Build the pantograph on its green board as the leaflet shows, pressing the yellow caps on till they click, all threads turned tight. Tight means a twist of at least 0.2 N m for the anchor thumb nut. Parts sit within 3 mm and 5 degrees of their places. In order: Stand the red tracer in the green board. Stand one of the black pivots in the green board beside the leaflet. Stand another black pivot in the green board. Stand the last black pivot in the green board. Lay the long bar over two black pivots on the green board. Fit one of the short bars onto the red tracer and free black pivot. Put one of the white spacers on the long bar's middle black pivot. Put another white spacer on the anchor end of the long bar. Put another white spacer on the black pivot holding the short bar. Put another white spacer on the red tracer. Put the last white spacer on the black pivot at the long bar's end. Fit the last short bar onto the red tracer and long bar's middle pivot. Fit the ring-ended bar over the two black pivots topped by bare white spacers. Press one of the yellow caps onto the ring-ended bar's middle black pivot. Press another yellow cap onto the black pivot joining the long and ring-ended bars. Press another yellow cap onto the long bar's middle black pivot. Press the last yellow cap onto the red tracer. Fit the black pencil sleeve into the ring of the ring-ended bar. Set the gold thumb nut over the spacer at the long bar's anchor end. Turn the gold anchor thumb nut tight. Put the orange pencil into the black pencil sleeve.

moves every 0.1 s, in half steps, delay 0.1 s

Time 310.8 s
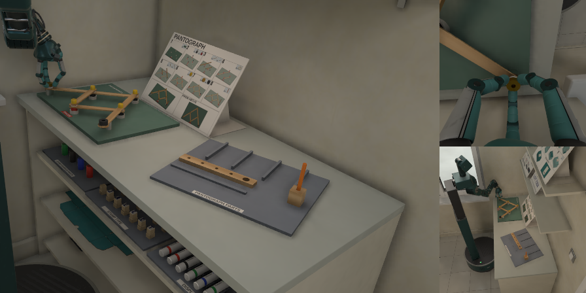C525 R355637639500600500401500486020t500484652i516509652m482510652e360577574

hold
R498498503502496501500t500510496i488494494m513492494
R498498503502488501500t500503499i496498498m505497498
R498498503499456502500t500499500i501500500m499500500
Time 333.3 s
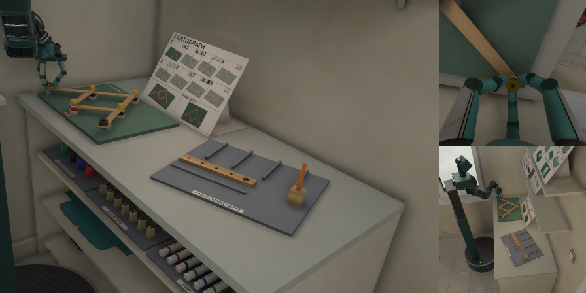C525 R354637639500600500410500457020t500482651i516509652m483510652e361583569

Rt500499499i501501499m499501499
R500502500t500496500i503502500m497502500
Rt500492501i506504500m495503500
Rt500494501
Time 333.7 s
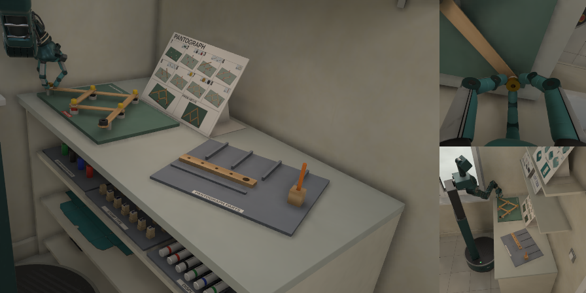C525 R355638639500600500410500457028t500478651i519511652m480511652e361583570

Rt500496501
R500498500
R502486501500502500500t500499501
R503468502500504500500t500500501i499500501m500500501
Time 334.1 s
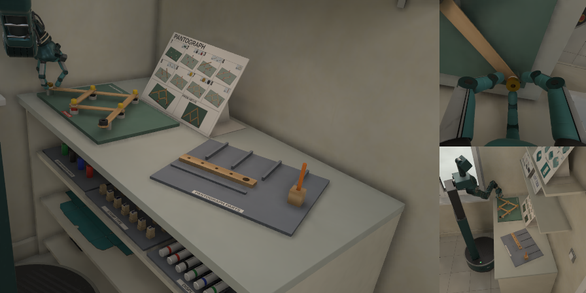C525 R355637639500600500409500458037t500473652i523514652m477513652e361583570

R518448509500504500500t500504500i497498500m503498500
R538434513500506500500t500505500i496498500m504498500
R560434517500508500500t500503499i496498499m504498499
R576442522500510500500t500511496i486492494m514492494
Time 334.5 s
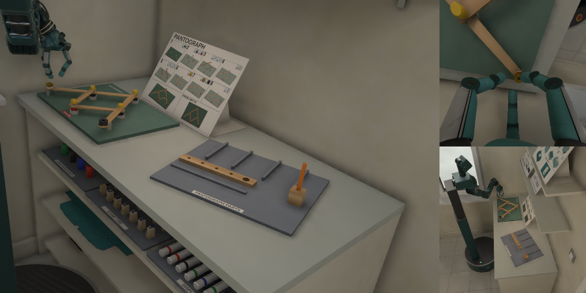C525 R360625641500600500408500461031t500477652i521512652m479512652e363581572

R586454525500512500500t500501500i499499500m501499500
R592464527500512500500t500507498i492495497m508495497
R595478526500512500500t500495502i506503503m494503503
R597490528500512500500
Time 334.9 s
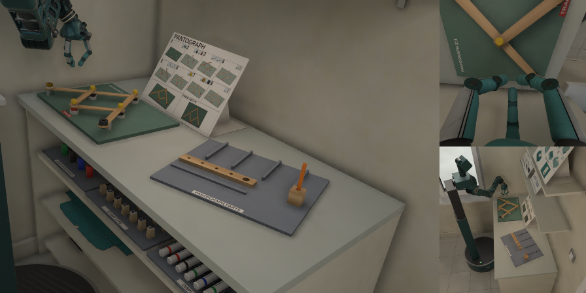C525 R379616647500600500405500469015t500483650i513508650m487508650e371577578

R591508526501512498500t500495502
R582522524501512498500
R560530517500508500500
R533530510500504500500
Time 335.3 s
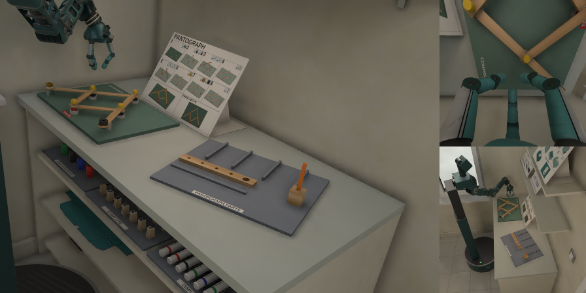C525 R398619652500600500402500478027t500478652i519511652m481511652e380572582

R512520504
R504508501
hold
hold
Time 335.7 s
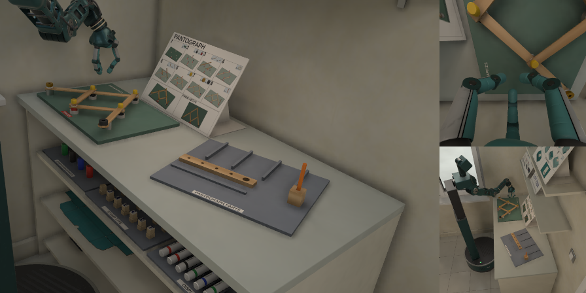C525 R401622653500600500402500479028t500478652i519511652m481511652e383571583

hold
B493500500
B478500500
B463500500
B453500500
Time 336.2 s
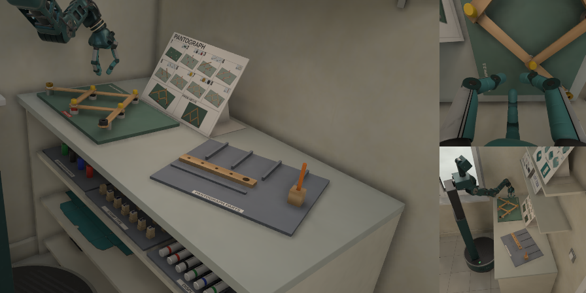C525 R399623649500600499402499479028t500478652i519511652m481511652e379571576

B452500500
B458500500
B472500500
B489500499
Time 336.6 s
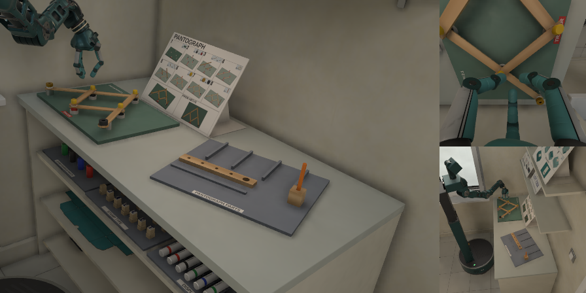C525 R389621631500600501402500479028t500478652i519511652m481511652e372571562

B500500494
B502500486
B501500476
B500500467
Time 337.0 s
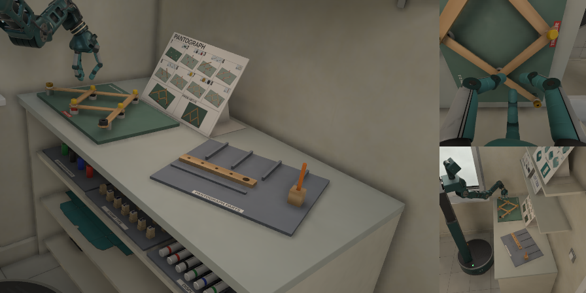C525 R392623630500600500402500481028t500478652i519511652m481511652e372571560

B499500458
R501498498500502500500 B499500450
R504502501 B500500443
B500500437
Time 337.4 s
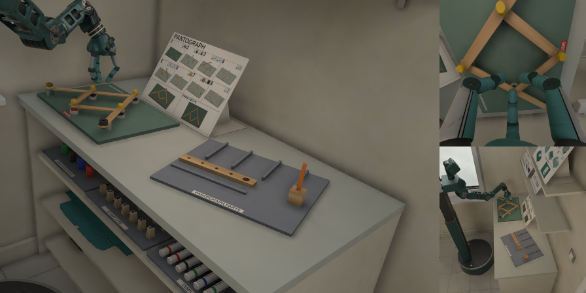C525 R410622624500600500400500493028t500478652i519511652m481511652e382571558

B500500431
B500500427
B500500423
B500500421
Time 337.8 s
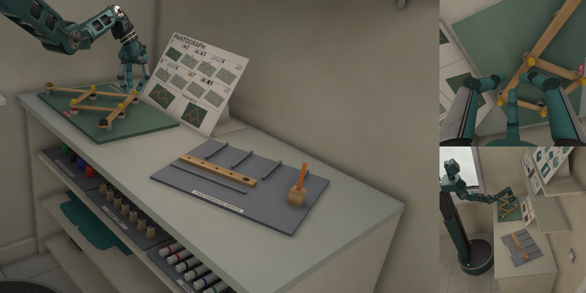C525 R440622610500600500401500514028t500478652i519511652m481511652e399571551

B500500419
B500500419
B500500419
B500500422
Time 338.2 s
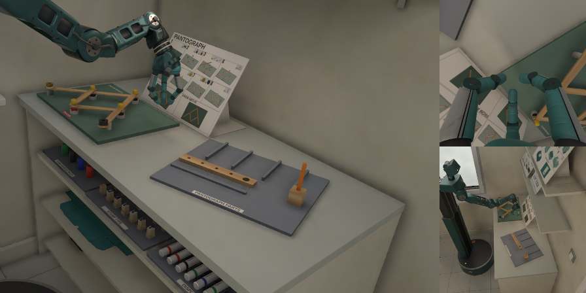C525 R471622587500600500407500538028t500478652i519511652m481511652e417571539

B500500425
B500500429
B500500434
B500500440
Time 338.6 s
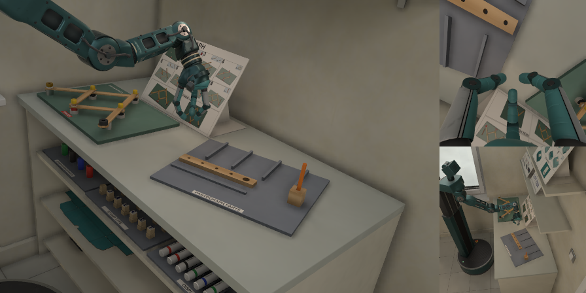C525 R494622558500600500418500558028t500478652i519511652m481511652e430571525

B500500447
B500500455
B500500463
R499500502 B500500472
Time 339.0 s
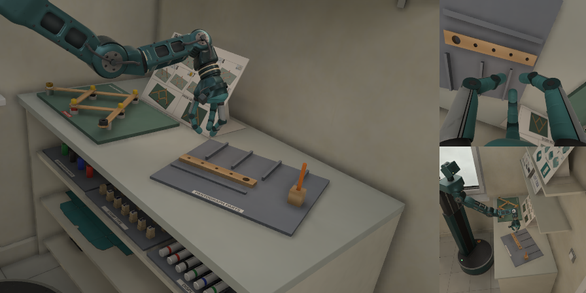C525 R506622535500600500429500570028t500478652i519511652m481511652e438571512

B500500481
B500500491
R499498504 B505500498
B517500500
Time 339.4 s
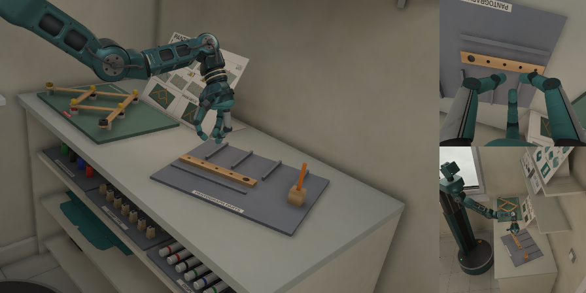C525 R510622526500600500434500575028t500478652i519511652m481511652e440571507

B533500500
B546500500
R511510498 B552500500
B551500500
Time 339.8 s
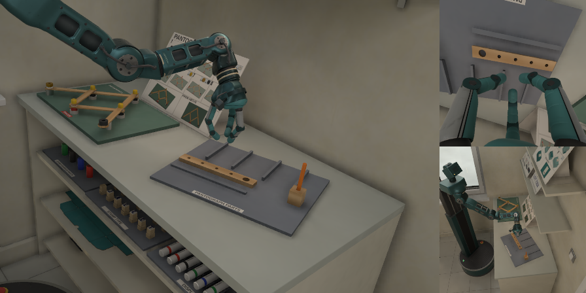C525 R521621527501600500434501575028t500478652i519511652m481511652e453571508

B544500500
B532500500
B516500500
hold
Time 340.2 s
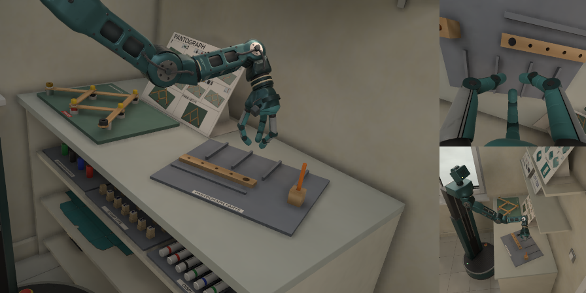C525 R543623527500600500434500575028t500478652i519511652m481511652e473571509

hold
hold
hold
hold
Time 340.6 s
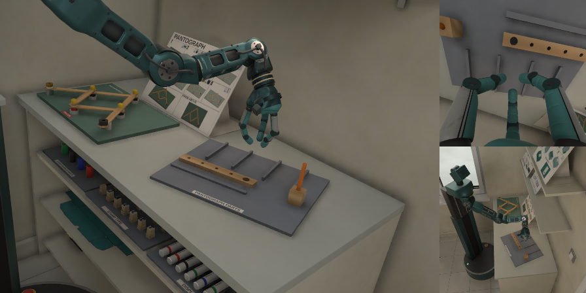C525 R541622527500600500434500575028t500478652i519511652m481511652e473571509

hold
hold
hold
R501478496500496500500
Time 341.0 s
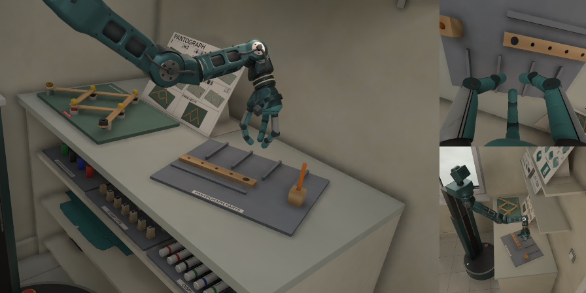C525 R542622527500600500434500575028t500478652i519511652m481511652e473571509

R508458489500492500500
R522444474500484500500
R531440458500474500500
R536446449500468500500
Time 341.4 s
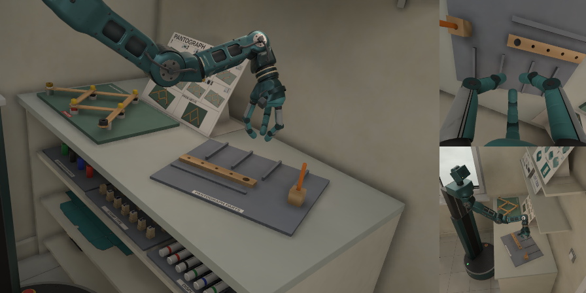C525 R544615525500600500429500570028t500478652i519511652m481511652e474571507

R538458446500468500500
R542470444500468500500
R544478445500466500500
R542488444500466500500
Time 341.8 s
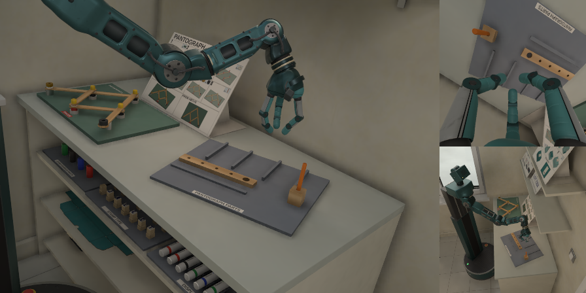C525 R553605513500600500414500551028t500478652i519511652m481511652e479568500

R543496442500466500500
R543506442501466498500
R541518446501468498500
R534528455500474500500
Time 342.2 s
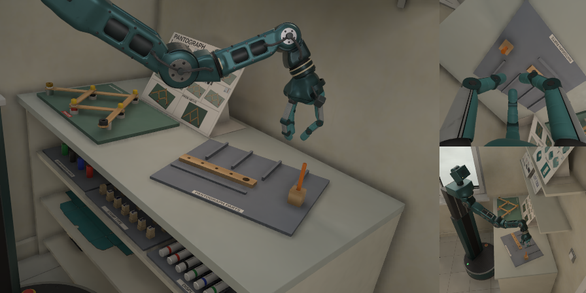C525 R563605499500600500403500524028t500478652i519511652m481511652e484565489

R525532466500482500500
R514532481501488498500
R506524492500494497500
R501514498
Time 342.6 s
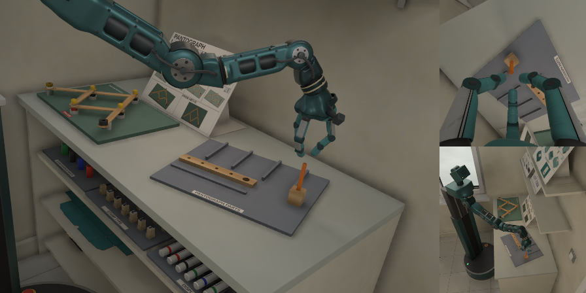C525 R568610493500600501401500512028t500478652i519511652m481511652e486563486

R500508500500500500500
R500504500
R501502498
hold
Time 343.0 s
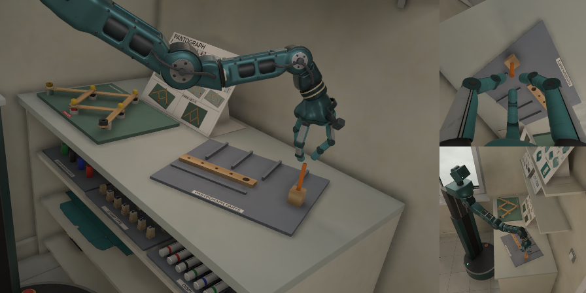C525 R568613493500600500401500511028t500478652i519511652m481511652e486564485

hold
hold
R500522500
R500542500
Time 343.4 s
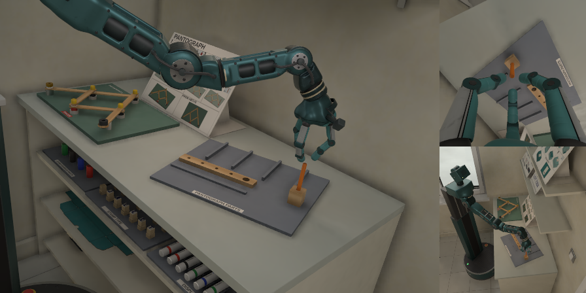C525 R568613493500600500401500511028t500478652i519511652m481511652e486564485

R500550500
R500544500
R500540500
R500536500
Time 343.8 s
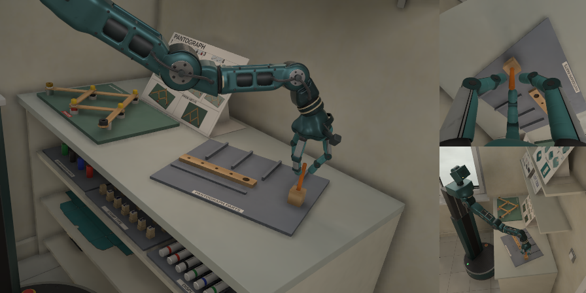C525 R568625493500600500401500511028t500478652i519511652m481511652e485564485

R500532500
R500528500
R500518500
hold
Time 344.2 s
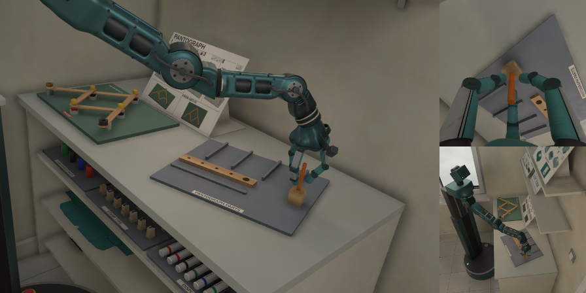C525 R568630493500600500401500511028t500478652i519511652m481511652e486563485

hold
Rt500503500i498499500m502499500
Rt500505500i496498500m504498500
Rt500505500
Rt500505500i496497500m504498500
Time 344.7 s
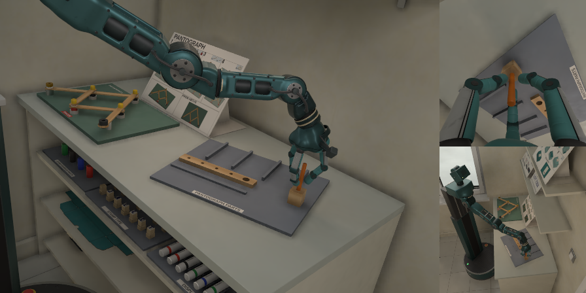C525 R568630493500600500401500511022t500481652i517510652m483510652e486563485

Rt500505500i496497500m504498500
Rt500505500i496497500m504498500
Rt500505500i495497500m504497500
Rt500505500i495497500m504497500
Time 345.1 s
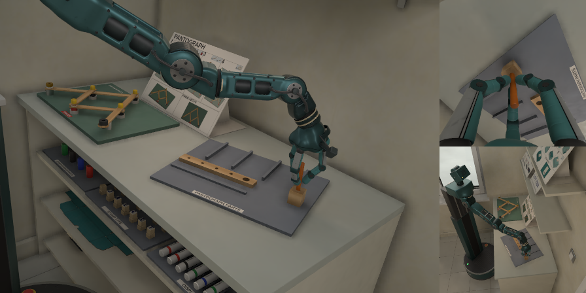C525 R568630493500600500401500511011t500487652i512507653m487507653e486563485

Rt500501500i498499500m505497500
Rt500502499i497498498m503498498
Rt500506496i492496495m507496495
Rt500508495i489494493m509495493
Rt500506497i492495495m507496496
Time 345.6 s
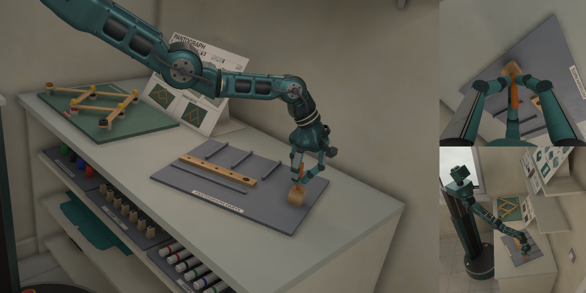C525 R568630493500600500401500511006t500490652i510506653m489506652e486563485

hold
hold
R500480500
R500462500
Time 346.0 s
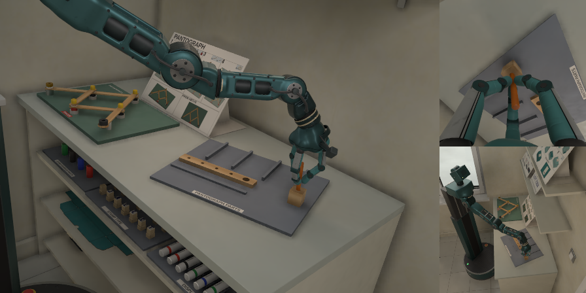C525 R568630493500600500401500511006t500490652i510506652m489506652e486563485

R500454500
R497454500t500506497m508495496
R487452508500498500500
R471452518500496500500i491495495
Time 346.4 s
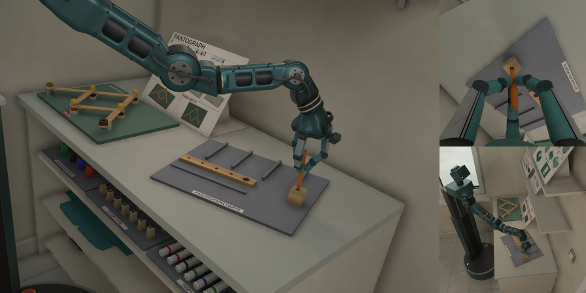C525 R567619493501600500401501511006t500490652i510506652m490506652e484566486

R443458532500492500500t500507497m509495495
R418466546499488502500t500508496i490494494m510494494
R406478552499486502500i489493494
R402486554499486502500
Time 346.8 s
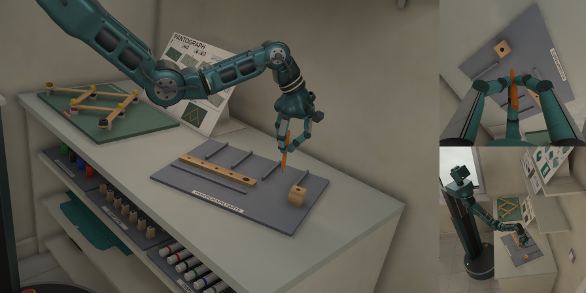C525 R554612501501600500400501504006t500490652i510506652m490506652e477575488

R401492556500486503500
R402496554500486503500
R402498554500484503500
R402500554500484503500
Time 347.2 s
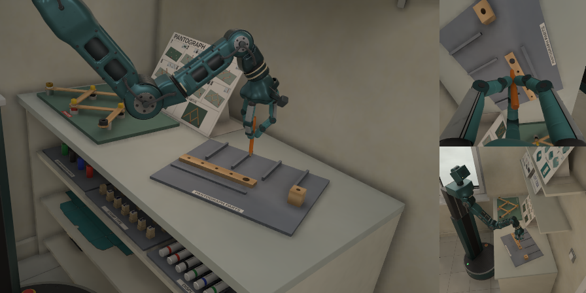C525 R533610512501600500400501494006t500490652i510506652m490506652e464587492

R402500554500482500500
R400502553500480500500
R400502553500480503500
R400504553500478503500
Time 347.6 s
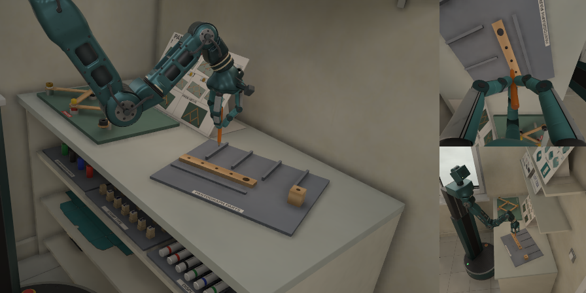C525 R511610524501600500402501480006t500490652i510506652m490506652e451594495

R400504553499478502500
R402504551499476502500
R400502550500476503500
R400500550502476501500
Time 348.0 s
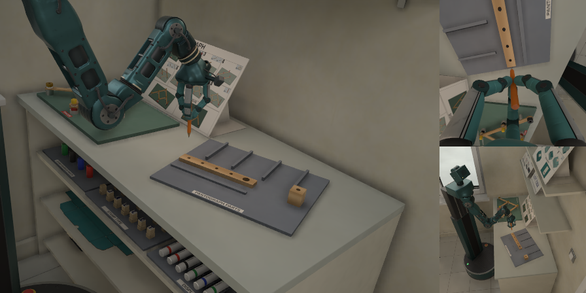C525 R489610535501600500407501463006t500490652i510506652m490506652e439599497

R400498550502474501500
R398498549500474503500
R398496546499474502500
R399494544500474500500
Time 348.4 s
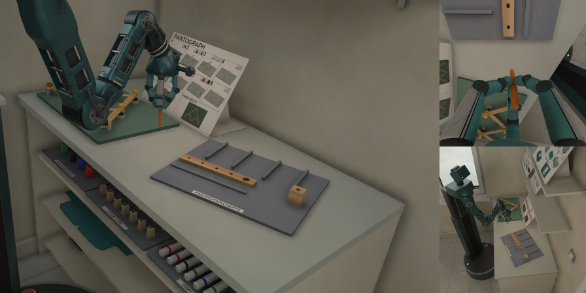C525 R467610546501600500416500446006t500490652i510506652m490506652e429601499

R398492543502476501500
R396492542500476503500
R396494539500476503500
R398496539500476503500
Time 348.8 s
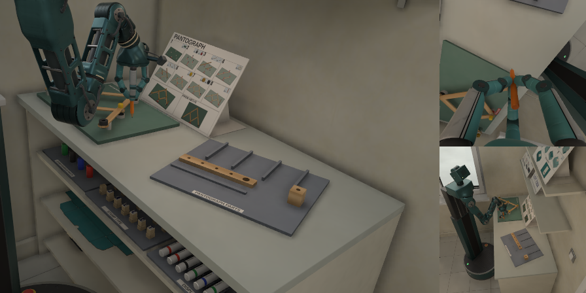C525 R444608555501600500427501431006t500490652i510506652m490506652e421602502

R409504534499478502500
R424512528500480500500
R448516519502486501500
R471518508
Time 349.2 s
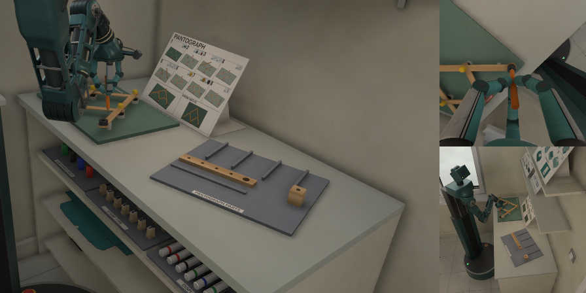C525 R426610562501600500439501421006t500490652i510506652m490506652e414601504

R488514503500498503500
R496510502
hold
hold
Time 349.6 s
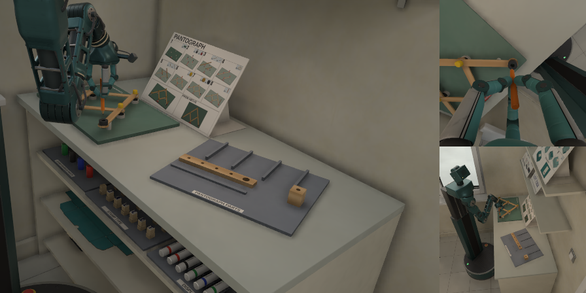C525 R423613563500600500441500420006t500490652i510506652m490506652e412602502

R501500498
hold
hold
hold
R502510501497500500500
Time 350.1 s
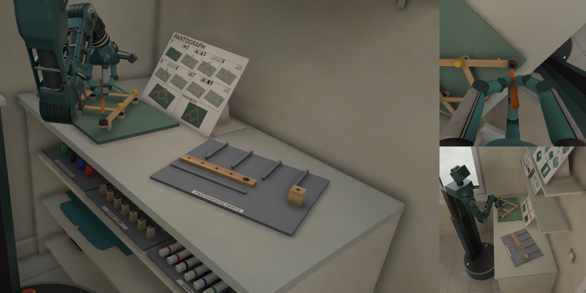C525 R423613563500600500441500420006t500490652i510506652m490506652e412602502

R504518501495500504500
R506524499495500504500
R504526501
R502528501
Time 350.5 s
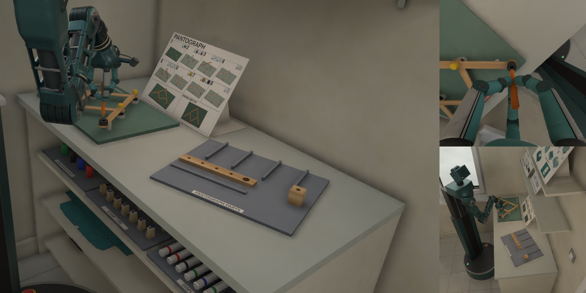C525 R424616563498600497441496420006t500490652i510506652m490506652e413602501

R500530500
R498530499
R500530500
R500530500
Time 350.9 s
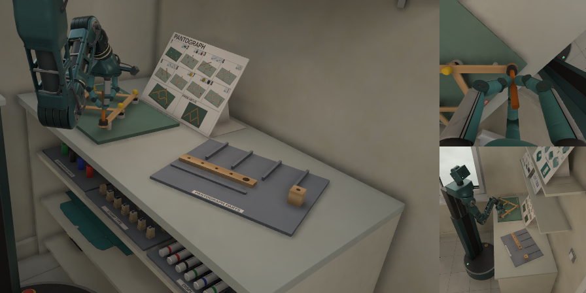C525 R424623563498600497441496420006t500490652i510506652m490506652e413603497

R500526500
R500520500
R500514500
R500508500
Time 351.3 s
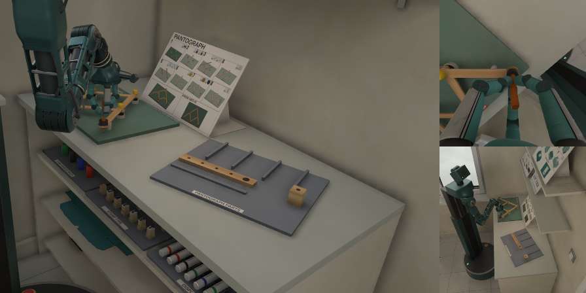C525 R424628563498600497441496420006t500490652i510506652m490506652e413604494

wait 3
Rt500504498i494496497m505497497
Rt500500501i499500500m501500500
Rt500499500i501500500m499500500
Rt500498500i501501500m499501500
Rt500498499i502501499m498501499
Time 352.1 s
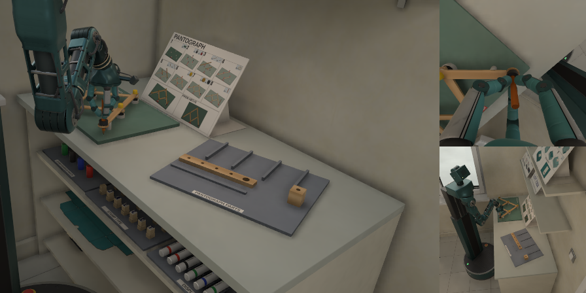C525 R424629563498600497441496420008t500489653i511506653m489507653e413604494

Rt500497499i502501499m498501499
Rt500491500i507504500m493504500
Rt500490500i508504500
Rm494503501
